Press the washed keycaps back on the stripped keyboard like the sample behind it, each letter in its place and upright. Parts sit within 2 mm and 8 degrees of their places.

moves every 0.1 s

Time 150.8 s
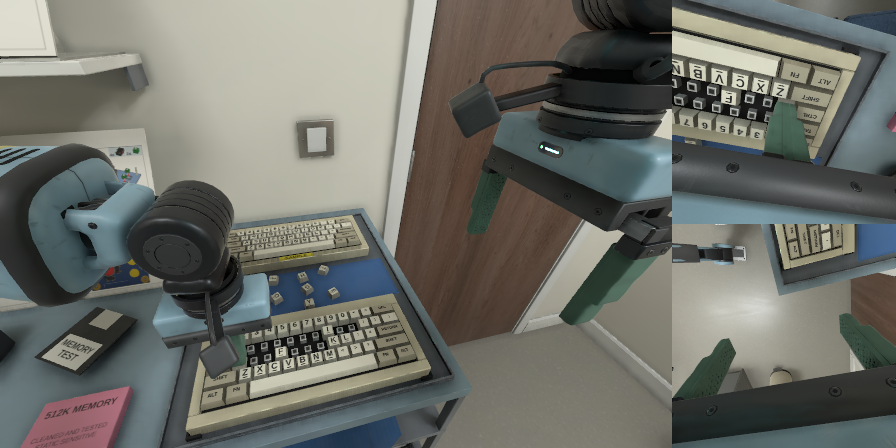C535 R544546298500600500478500598110e614509269 L468590300500600500403500477005e393525282

L515491521500498500500
L525496533500498500500
L530499541500497500500
L532502545500497500500e540503519
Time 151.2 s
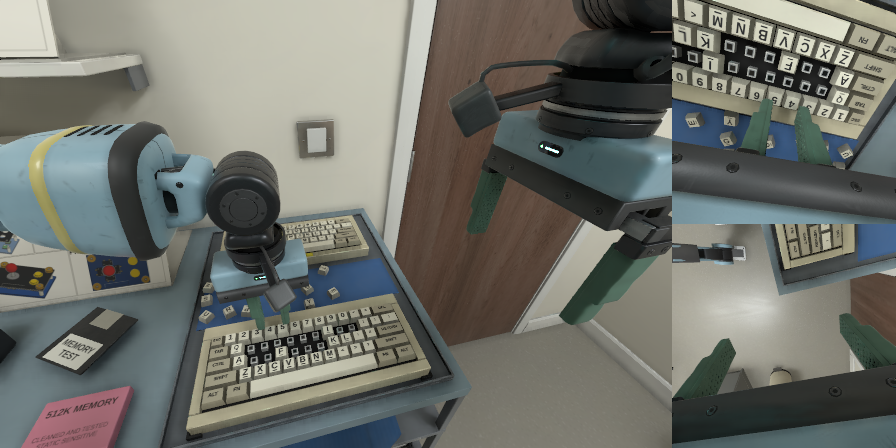C535 R544546298500600500478500598110e613509269 L479589315500600500404500473025e404525289

L531505544501497500500e541505517
Re500498498 L524509533501498500500e532507512
L516511522501498500500
L508507512
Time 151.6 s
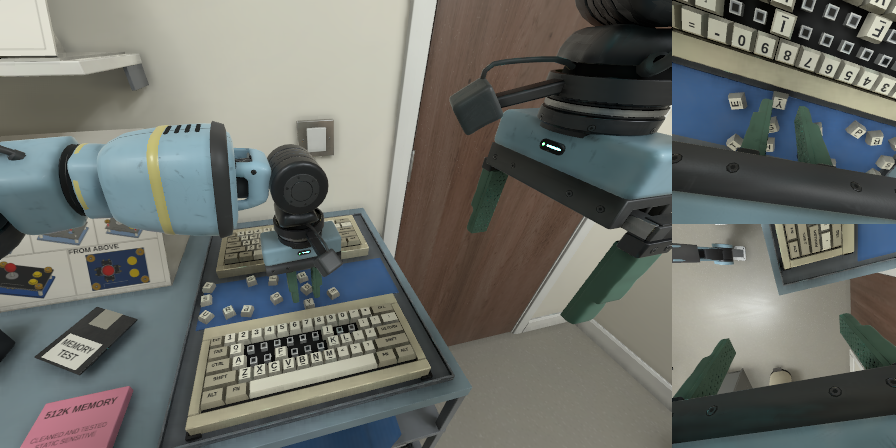C535 R544545298500600500478500598110e613508269 L489592328500600500405500470025e418528295

L503505505
hold
hold
hold
L500506499
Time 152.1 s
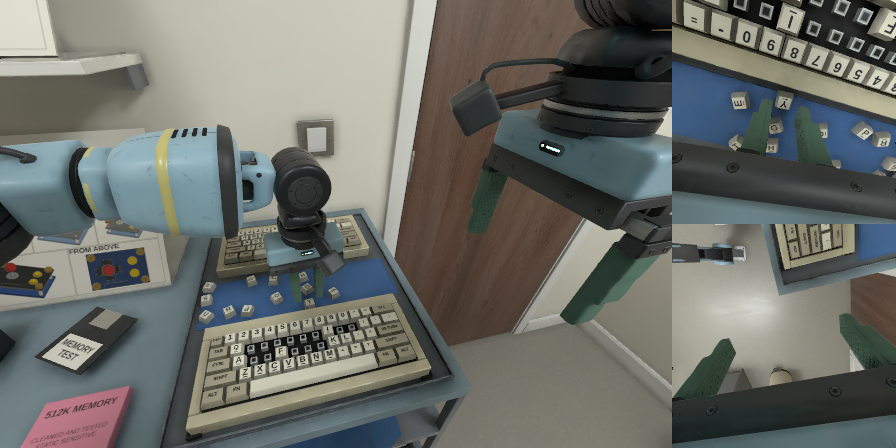C535 R544546298500600500478500598110e613508269 L489593328500600501405500470025e419529295

L501512498
L501513499
L500509500
L499506500
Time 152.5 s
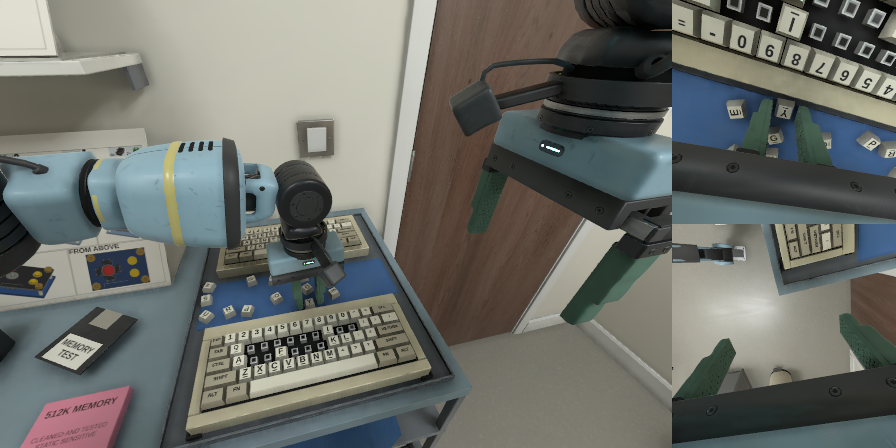C535 R544546298500600500478500598110e613508269 L489597328500600501405500470025e419531296

hold
L500501500
L501500500499500500485
hold
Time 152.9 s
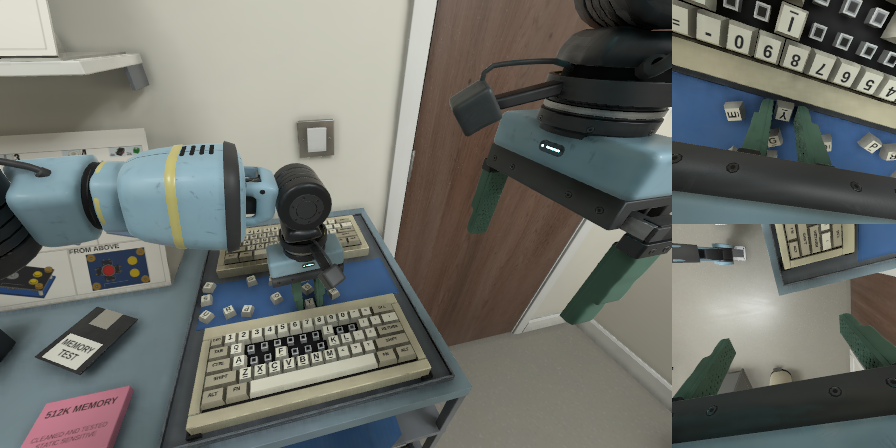C535 R544546298500600500478500598110e613508269 L489598328500600500405500470017e419532296

L500500500
hold
L499498500
L500488500
L500478497500501500500
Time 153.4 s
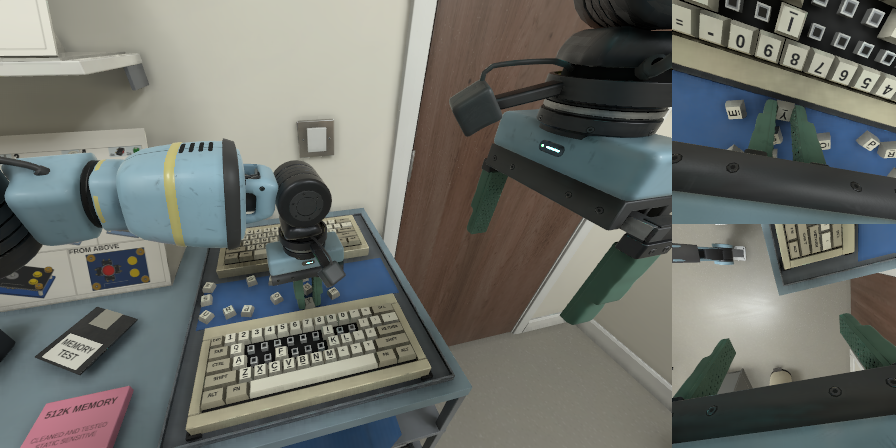C535 R544546298500600500478500598110e614508269 L489596328500600500405500470017e419531296

L500475480500503500500e492481493
L499479462500504500500
L498490457500504500500
L498502462500504500500
